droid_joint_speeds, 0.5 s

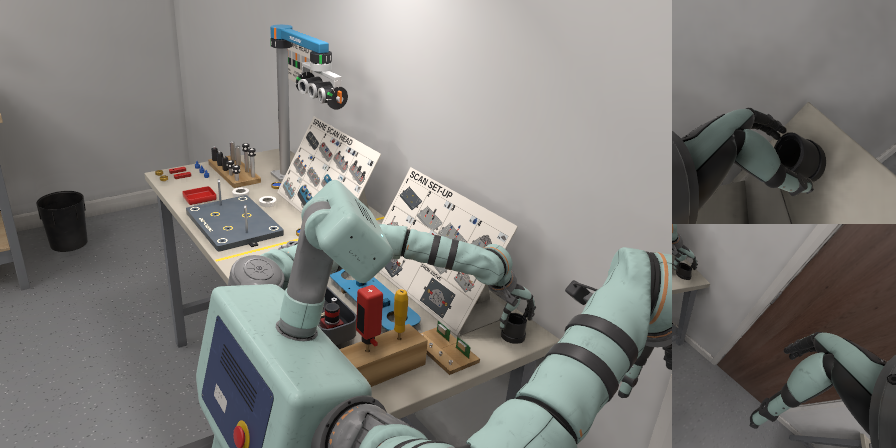R joints 60 138 -17 102 157 -91 40, 391 -404 1204, 0 1 -100, 100 0 0, 81, tips 13 -10 103, 18 89 104, 3 90 105. L joints 98 39 -81 63 83 -67 73, 729 116 849, 0 0 -100, -100 0 0, 69, tips 12 2 104, 18 -80 105, 3 -81 105. Torso joints 150. Base. Camera -281 -753 1746, 45 77 -46, 87 -50 1

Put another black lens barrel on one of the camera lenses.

[0.00, 0.00, 0.00, 0.00, 0.00, 0.00, 0.00, 0.00, 0.000, 0.000, 0.000, 0.000, 0.000, 0.000, 0.000, 0.000, 0.000, -0.01, 0.00, 0.00, 0.00, -0.02, 0.02, 0.00, 0.27, 0.000, -0.012, 0.000, 0.000, 0.010, 0.000, 0.000, 0.010, 0.000, 0.000, 0.000, 0.000, 0.000]
